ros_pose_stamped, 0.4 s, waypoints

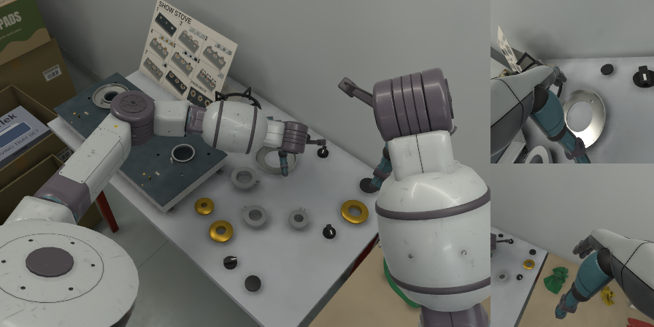R 718 -172 582, 0 0 -100, 100 0 0, 119, tips 21 -14 152, 30 130 154, 6 130 155. L 891 302 40, -4 9 -100, -46 -88 -6, 119, tips 22 38 135, 30 -154 136, 6 -154 137. Base. Camera 188 -366 1183, 40 48 -78, 77 -63 1
right_pose: {position: {x: 0.7181, y: -0.1718, z: 0.5817}, orientation: {x: -0.707, y: -0.707, z: -0.002, w: 0.001}}
right_gripper: {position: 0.1190}
right_thumb: {thumb_x: 0.0213, thumb_y: -0.0136, thumb_z: 0.1519}
right_index: {index_x: 0.0299, index_y: 0.1296, index_z: 0.1536}
right_middle: {middle_x: 0.0057, middle_y: 0.1303, middle_z: 0.1545}
left_pose: {position: {x: 0.8914, y: 0.3015, z: 0.0399}, orientation: {x: -0.970, y: 0.238, z: 0.031, w: 0.039}}
left_gripper: {position: 0.1190}
left_thumb: {thumb_x: 0.0216, thumb_y: 0.0381, thumb_z: 0.1349}
left_index: {index_x: 0.0302, index_y: -0.1536, index_z: 0.1359}
left_middle: {middle_x: 0.0060, middle_y: -0.1543, middle_z: 0.1368}
base: {forward: 0.0000, left: 0.0000, turn_left: 0.000}

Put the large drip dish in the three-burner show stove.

right_pose: {position: {x: 0.7175, y: -0.1714, z: 0.5820}, orientation: {x: -0.707, y: -0.707, z: -0.002, w: 0.001}}
right_thumb: {thumb_x: 0.0212, thumb_y: -0.0135, thumb_z: 0.1519}
right_index: {index_x: 0.0300, index_y: 0.1295, index_z: 0.1536}
left_pose: {position: {x: 0.8912, y: 0.3023, z: 0.0268}, orientation: {x: -0.970, y: 0.238, z: 0.029, w: 0.036}}
left_gripper: {position: 0.1185}
left_thumb: {thumb_x: 0.0216, thumb_y: 0.0351, thumb_z: 0.1394}
left_index: {index_x: 0.0302, index_y: -0.1516, index_z: 0.1384}
left_middle: {middle_x: 0.0060, middle_y: -0.1519, middle_z: 0.1403}
base: {forward: 0.0002, left: 0.0000, turn_left: 0.000}
